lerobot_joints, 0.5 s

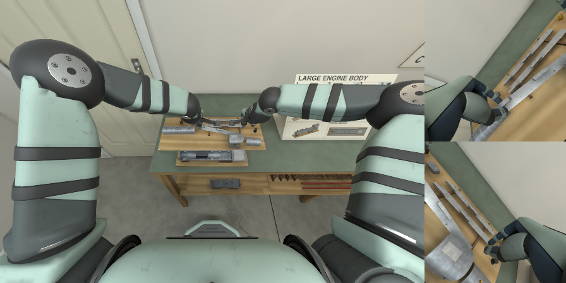R joints 119 29 57 105 55 17 -16, 558 -141 963, 1 0 -100, 100 -1 1, 0, tips 13 33 105, 13 49 105, 5 37 62, -8 34 55. L joints 131 2 38 102 38 6 6, 557 53 963, 2 0 -100, -100 0 -2, 2, tips 13 -28 104, 14 -48 104, 6 -37 54, -8 -36 48. Torso joints 732. Base. Head 0 55. Camera 128 -2 1454, 57 0 -82, 0 -100 0
{"right_j1.pos": 119.2, "right_j2.pos": 28.9, "right_j3.pos": 56.7, "right_j4.pos": 105.4, "right_j5.pos": 55.3, "right_j6.pos": 17.0, "right_j7.pos": -16.2, "right_grip.pos": 0, "right_thumb_x.pos": 12.6, "right_thumb_y.pos": 33.3, "right_thumb_z.pos": 104.8, "right_index_x.pos": 13.3, "right_index_y.pos": 48.7, "right_index_z.pos": 105.2, "right_middle_x.pos": 5.5, "right_middle_y.pos": 36.7, "right_middle_z.pos": 62.0, "right_ring_x.pos": -8.3, "right_ring_y.pos": 33.9, "right_ring_z.pos": 55.3, "left_j1.pos": 131.0, "left_j2.pos": 1.7, "left_j3.pos": 38.1, "left_j4.pos": 101.6, "left_j5.pos": 38.4, "left_j6.pos": 6.3, "left_j7.pos": 5.7, "left_grip.pos": 3, "left_thumb_x.pos": 12.8, "left_thumb_y.pos": -27.5, "left_thumb_z.pos": 104.2, "left_index_x.pos": 13.7, "left_index_y.pos": -48.3, "left_index_z.pos": 104.4, "left_middle_x.pos": 5.5, "left_middle_y.pos": -37.0, "left_middle_z.pos": 54.2, "left_ring_x.pos": -8.1, "left_ring_y.pos": -35.6, "left_ring_z.pos": 47.7, "t1.pos": 731.7, "forward.pos": 0.0, "left.pos": 0.0, "turn_left.pos": 0.0, "pan.pos": 0.0, "tilt.pos": 55.1}

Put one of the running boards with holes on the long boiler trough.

{"right_j1.pos": 120.2, "right_j2.pos": 26.9, "right_j3.pos": 57.7, "right_j4.pos": 110.5, "right_j5.pos": 58.4, "right_j6.pos": 18.5, "right_j7.pos": -9.4, "right_grip.pos": 0, "right_thumb_x.pos": 13.0, "right_thumb_y.pos": 43.3, "right_thumb_z.pos": 102.6, "right_index_x.pos": 14.4, "right_index_y.pos": 39.8, "right_index_z.pos": 103.3, "right_middle_x.pos": 5.5, "right_middle_y.pos": 36.7, "right_middle_z.pos": 60.6, "right_ring_x.pos": -8.3, "right_ring_y.pos": 34.0, "right_ring_z.pos": 53.4, "left_j1.pos": 133.8, "left_j2.pos": 5.0, "left_j3.pos": 37.6, "left_j4.pos": 109.4, "left_j5.pos": 38.2, "left_j6.pos": 9.6, "left_j7.pos": 6.7, "left_grip.pos": 0, "left_thumb_x.pos": 13.7, "left_thumb_y.pos": -32.5, "left_thumb_z.pos": 102.2, "left_index_x.pos": 13.8, "left_index_y.pos": -44.7, "left_index_z.pos": 103.6, "left_middle_x.pos": 5.5, "left_middle_y.pos": -37.0, "left_middle_z.pos": 54.1, "left_ring_x.pos": -8.1, "left_ring_y.pos": -35.6, "left_ring_z.pos": 47.6, "t1.pos": 731.8, "forward.pos": 0.0, "left.pos": 0.0, "turn_left.pos": 0.0, "pan.pos": -0.1, "tilt.pos": 55.1}
